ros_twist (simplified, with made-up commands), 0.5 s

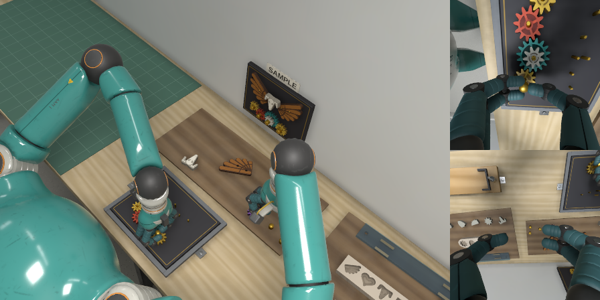R 422 -304 250, 0 -1 -100, 0 100 -1, 50, tips 0 -34 131, 12 33 132, -12 33 132. L 291 -56 41, -1 0 -100, 100 -1 -1, 3, tips 0 12 129, 12 -9 130, -12 -8 130. Base. Camera 11 -517 1074, 46 41 -79, 71 -71 4

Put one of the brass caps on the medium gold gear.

right_twist: {linear: {x: 0.000, y: 0.000, z: 0.000}, angular: {x: 0.00, y: 0.00, z: 0.00}}
right_gripper: {position: 0.050}
right_thumb: {thumb_x: 0.000, thumb_y: 0.000, thumb_z: 0.000}
right_index: {index_x: 0.000, index_y: 0.000, index_z: 0.000}
right_middle: {middle_x: 0.000, middle_y: 0.000, middle_z: 0.000}
left_twist: {linear: {x: 0.000, y: 0.001, z: -0.014}, angular: {x: 0.00, y: -0.02, z: -0.02}}
left_gripper: {position: 0.000}
left_thumb: {thumb_x: 0.000, thumb_y: 0.000, thumb_z: 0.000}
left_index: {index_x: 0.000, index_y: 0.000, index_z: 0.000}
left_middle: {middle_x: 0.000, middle_y: 0.000, middle_z: 0.000}
cmd_vel: {linear: {x: 0.000, y: 0.000}, angular: {z: 0.000}}
